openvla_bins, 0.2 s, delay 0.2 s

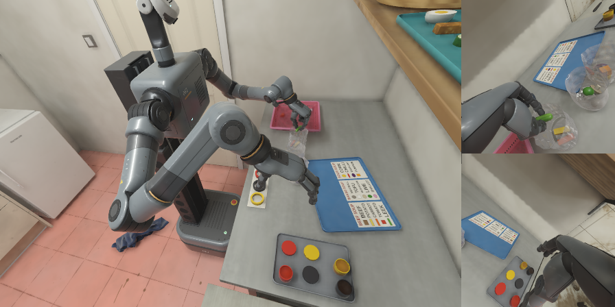R 129 79 498, 14 71 69, 98 3 -22, 96, tips 17 -13 122, 29 106 123, 6 107 125, -18 107 121. L 339 -132 1024, 13 71 69, -86 -27 43, 0, tips 16 -34 124, 24 -57 124, 6 -45 65, -13 -42 58. Base. Camera 780, -13 -71 -69

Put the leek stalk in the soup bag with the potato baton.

128 128 128 128 128 128 255 128 128 128 128 128 128 128 128 128 128 128 128 130 135 135 128 128 128 0 128 131 129 128 125 129 128 128 128 128 128 128 128 128 128
